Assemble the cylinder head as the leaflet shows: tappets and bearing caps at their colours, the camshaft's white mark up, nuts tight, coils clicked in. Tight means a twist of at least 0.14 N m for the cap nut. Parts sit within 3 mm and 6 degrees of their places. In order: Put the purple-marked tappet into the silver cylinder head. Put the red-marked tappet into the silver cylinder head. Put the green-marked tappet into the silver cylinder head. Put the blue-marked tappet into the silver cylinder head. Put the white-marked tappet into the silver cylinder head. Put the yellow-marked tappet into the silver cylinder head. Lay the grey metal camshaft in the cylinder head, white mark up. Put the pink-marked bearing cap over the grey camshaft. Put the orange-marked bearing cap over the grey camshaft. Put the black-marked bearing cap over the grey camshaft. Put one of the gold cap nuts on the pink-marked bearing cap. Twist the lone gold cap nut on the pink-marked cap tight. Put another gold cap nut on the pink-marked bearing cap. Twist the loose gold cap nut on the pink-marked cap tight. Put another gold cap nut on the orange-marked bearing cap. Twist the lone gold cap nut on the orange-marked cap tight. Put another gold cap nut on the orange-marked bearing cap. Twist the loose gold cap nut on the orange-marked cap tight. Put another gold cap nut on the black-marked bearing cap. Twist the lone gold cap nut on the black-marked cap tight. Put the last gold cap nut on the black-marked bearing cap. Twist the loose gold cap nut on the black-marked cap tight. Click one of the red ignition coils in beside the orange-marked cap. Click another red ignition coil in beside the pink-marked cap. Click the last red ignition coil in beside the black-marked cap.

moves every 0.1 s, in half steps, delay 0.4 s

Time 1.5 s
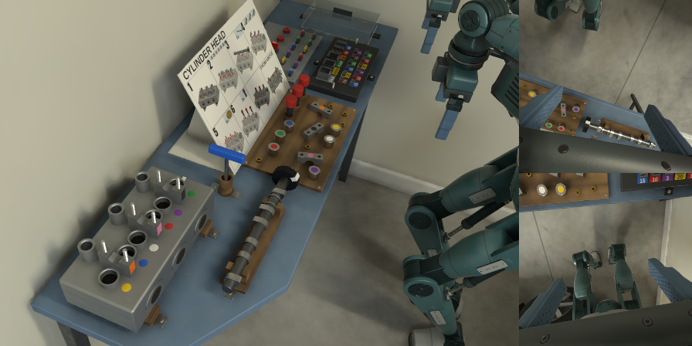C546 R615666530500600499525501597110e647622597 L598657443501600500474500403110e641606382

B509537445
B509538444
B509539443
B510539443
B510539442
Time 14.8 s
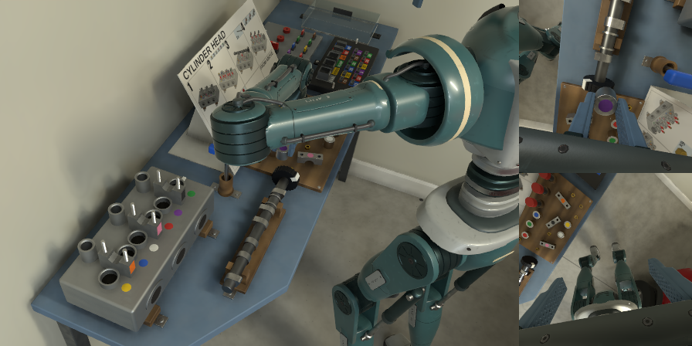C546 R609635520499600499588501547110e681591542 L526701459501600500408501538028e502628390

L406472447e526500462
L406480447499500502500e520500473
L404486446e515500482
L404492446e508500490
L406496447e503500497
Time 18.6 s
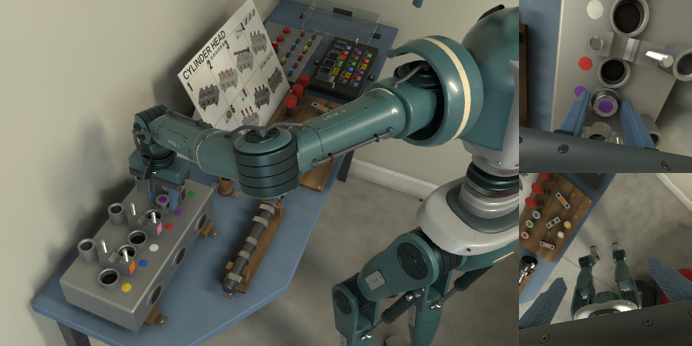C546 R609635520499600499588501547110e681591542 L464711425501600500408501538041e511626375

L506408506e512504485
L515412518e506506494
L534442537
L552476558
L563510570
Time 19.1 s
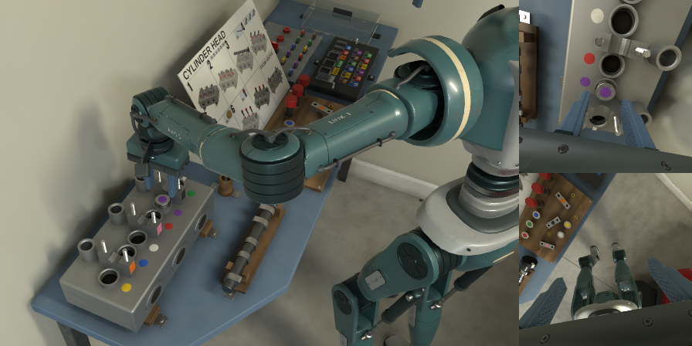C546 R609635520499600499588501547110e681591542 L464698425501600500408501538041e513626372

L565530575
L567540576
L568540574
L568540574
L567540576
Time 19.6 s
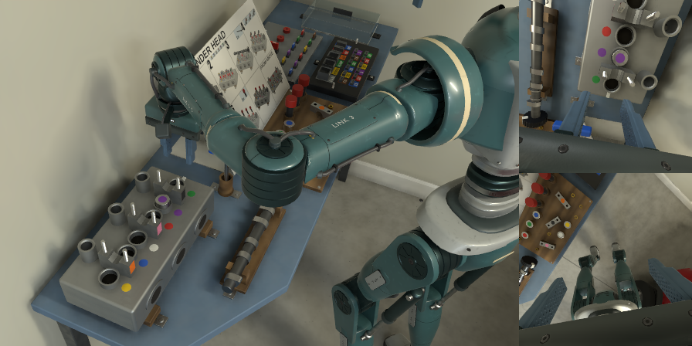C546 R609635520499600500588501547110e681591542 L474686437501600499408501538041e512626373

L569540576
L567538576
L568538574
L568540574e475510586
L567540576
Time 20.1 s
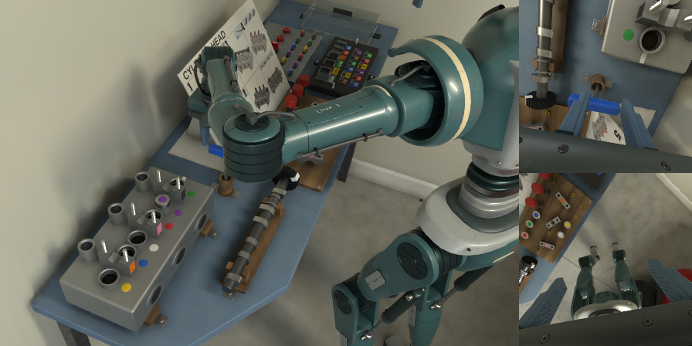C546 R609635520499600500588501547110e681591542 L492697456501600499408501538041e505627385

L566538578
L568538574
L565538571
L552546558
L537552540e508520564
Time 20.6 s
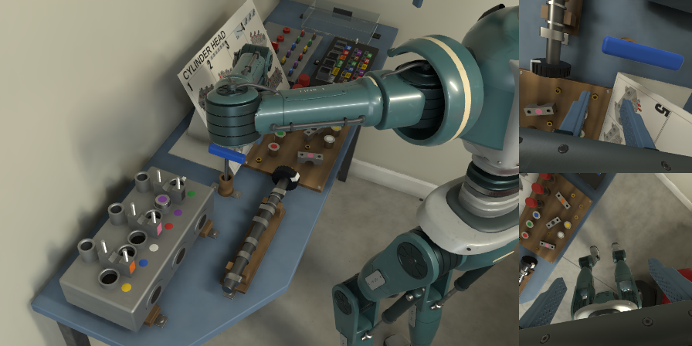C546 R609635520499600500588501547110e681591542 L510708476500600499408501538041e498630406

L518546521e506514538
L506532508500500500500e504512518
L502520501e502510505
hold
hold
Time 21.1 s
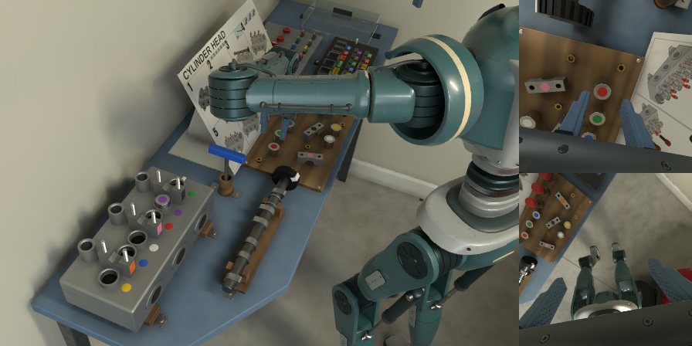C546 R609635520499600500588501547110e681591542 L525720492500600499408501538041e498637429

hold
L499510497
L499522497
L501528498
L500526500
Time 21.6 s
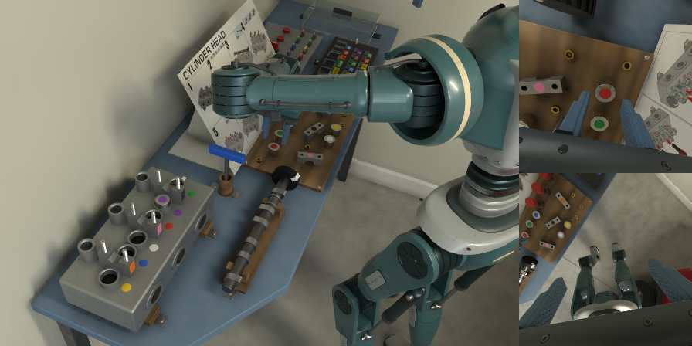C546 R609635520499600500588501547110e681591542 L526724494500600499408501538041e499639431

L500526500
L500522500
hold
L500504500
hold
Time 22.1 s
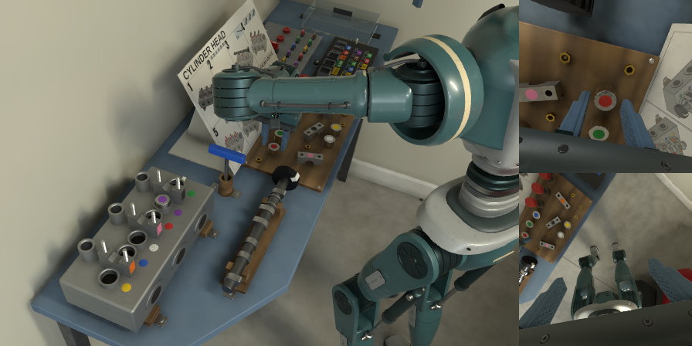C546 R609635520499600499588501547110e681591542 L526730493500600498408501538041e499641432

L500500500500500500460
hold
hold
hold
hold
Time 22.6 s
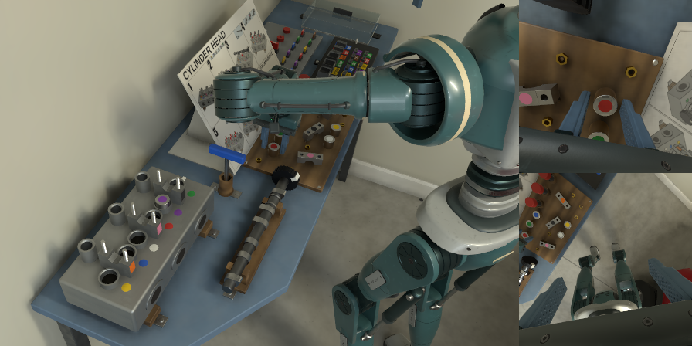C546 R609635520499600500588501547110e681591542 L526732493500600499408501538041e500642433

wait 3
L500482500
L498462499
L494438494
L487422483
L473414468
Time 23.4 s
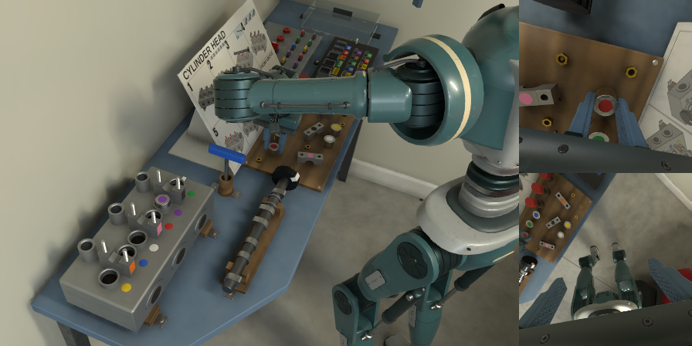C546 R609635520499600500588501547110e681591542 L526732493500600498408501538028e500642433

L458418450
L447426438
L443436432
L440440429
L439444426
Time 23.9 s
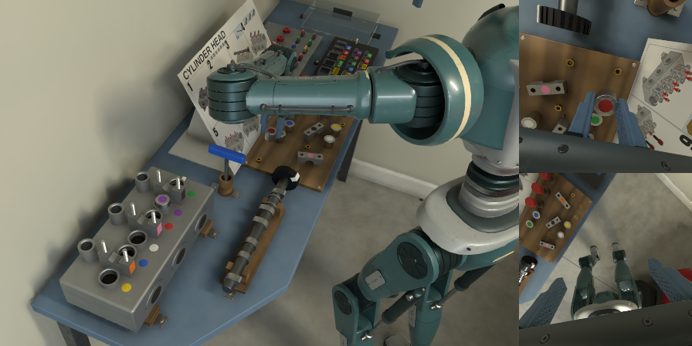C546 R609635520499600499588501547110e681591542 L521713488500600499408501538028e497635424

L437448425
L435452423
L432458422
L430466419
L430474419e534502438
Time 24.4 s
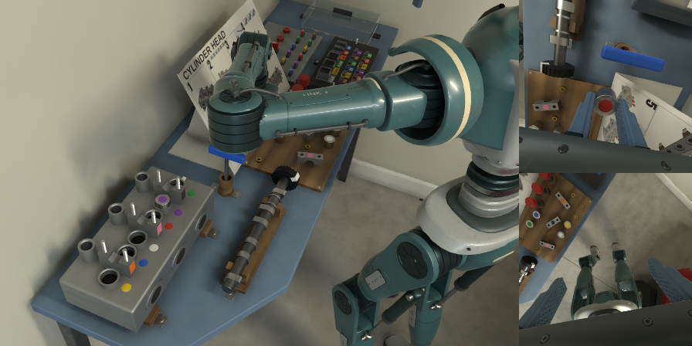C546 R609635520499600499588501547110e681591542 L506697470501600499408501538028e499628399

Re498504499 L429480417e533508446
L428488414
L428496414
L428506414
L429508417
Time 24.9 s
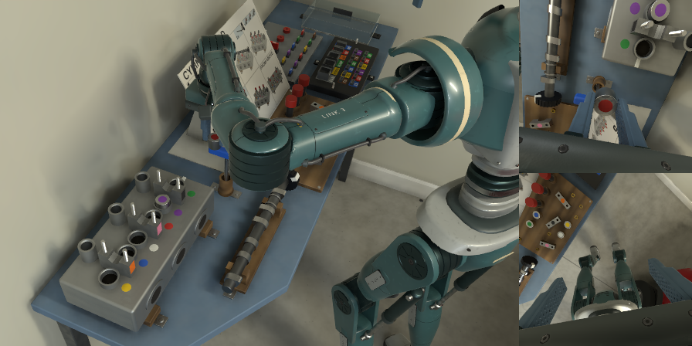C546 R609635520499600499588501547110e681591542 L488687449501600499408501538028e508626379

Re499500502 L432508422e513504486
L441508431e507506492
L456508449
L472506465
L485502482
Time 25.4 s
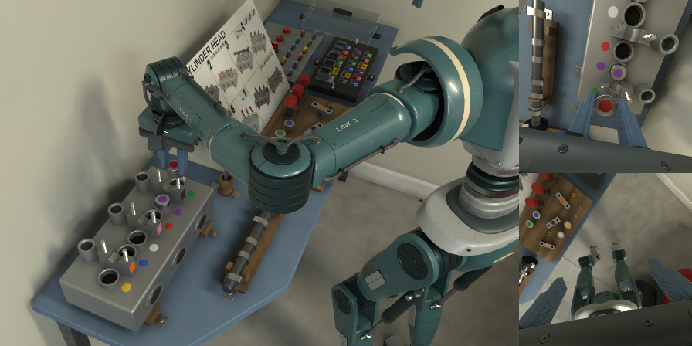C546 R609635520499600499588501547110e681592542 L469687426502600499408502538028e515626369

hold
hold
hold
hold
L502514501
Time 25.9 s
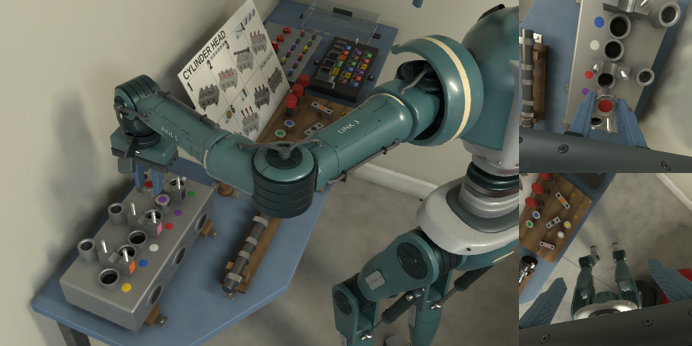C546 R609635520499600499588501547110e681592542 L460689416501600499408502538028e516627368

L501534503
L499554502
L500566500
L500562500
L500548500
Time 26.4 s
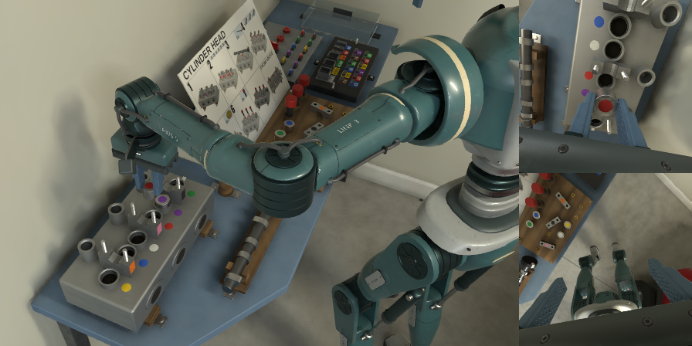C546 R609635520499600500588501547110e681592542 L460691416501600499408501538028e516627368

L500534500
L500526500
L500522500
L501522498
hold
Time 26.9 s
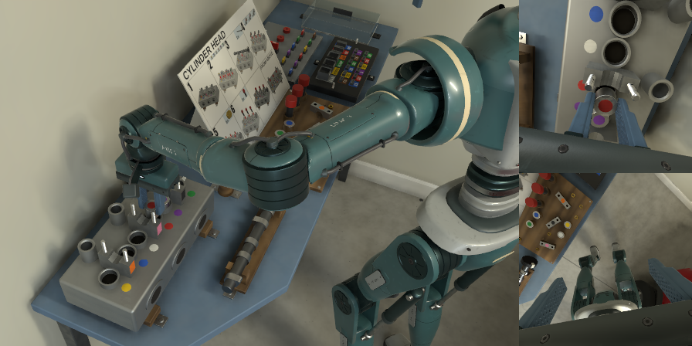C546 R609635520499600500588501547110e681592542 L460706416501600499408502538028e514626371

L500504500
hold
hold
L500502500500502500513
hold
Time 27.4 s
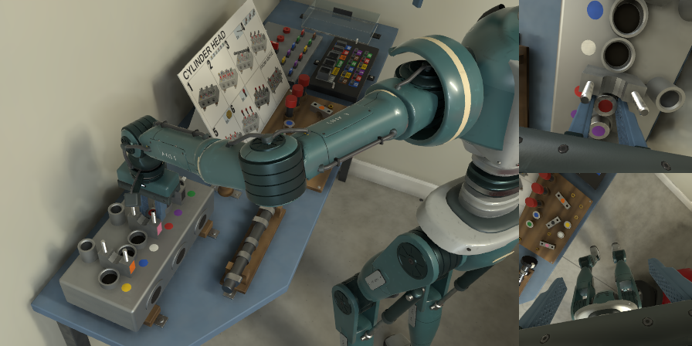C546 R609635520499600500588501547110e681592542 L460710416501600499408502538028e513626372

hold
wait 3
L500482500
L499460502
L501436503e513506486
L506420506
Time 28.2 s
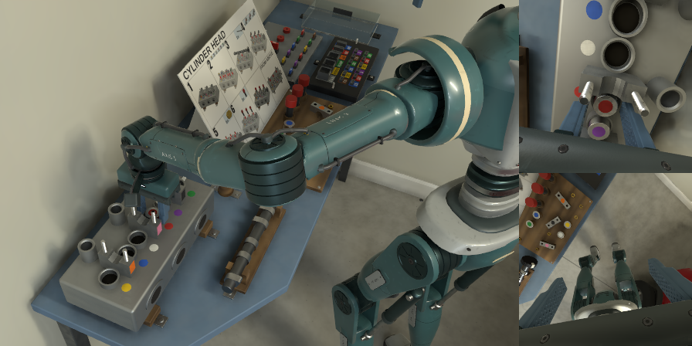C546 R609635520499600499588501547110e681592542 L460711416501600499408502539041e513626372

L519420525
L535436546
L551470566
L561500580
L566516586
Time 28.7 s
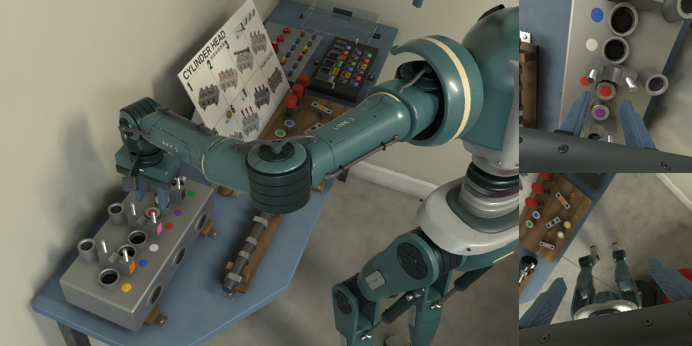C546 R609635520500600499588501547110e681592542 L460698417501600499408501539041e515627369

L568522587
L567524588
L567524588
L568524587
L568524587
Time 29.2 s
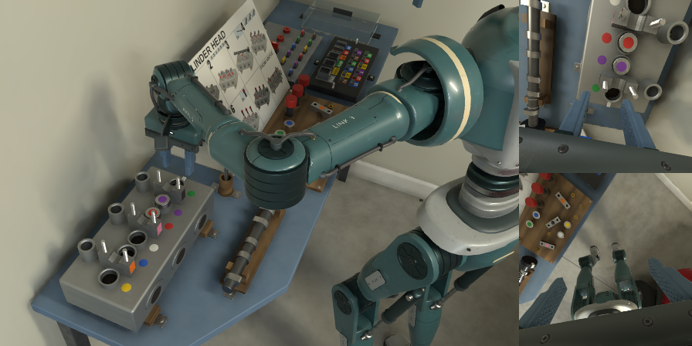C546 R609635520499600500588501547110e681592542 L474691434501600498408501539041e513626372

L568524587
L567524588
L566522586e470504587
L568522587e476504595
L568522587e482504597
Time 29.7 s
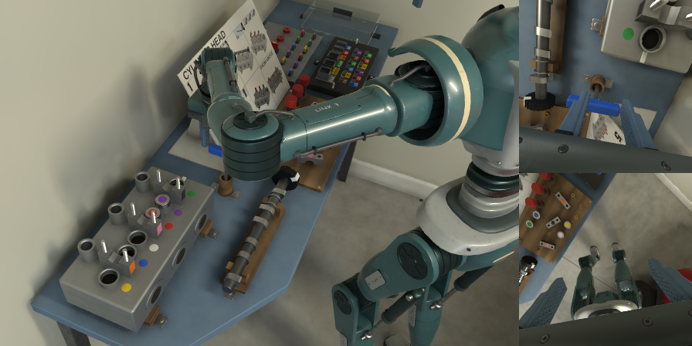C546 R609635520499600500588501547110e681592542 L492698457501600498408501539041e504627386

L568524587
L565522588
L566524586
L564532583
L559540575
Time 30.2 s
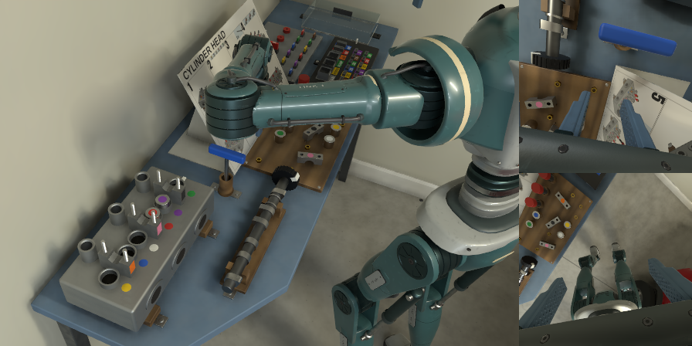C546 R609635520500600500588501547110e681592542 L510704480500600498408501539041e497629410

L544552555e520524572
L526558534e517526548
L512554515e511520525
L502540505e507520511
L499520502e503510503
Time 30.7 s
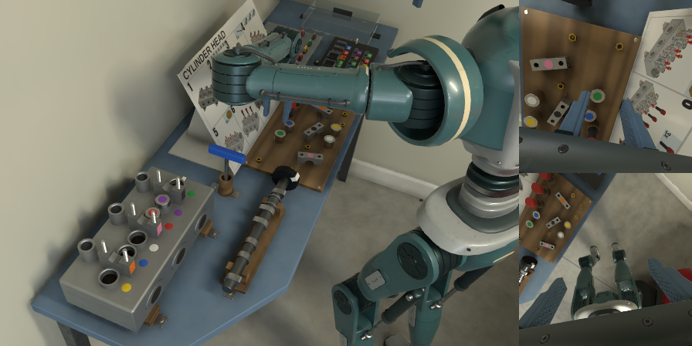C546 R609635520499600500588501547110e681592542 L527712502500600498408501539041e499634437

hold
hold
hold
L499512497
L501524498
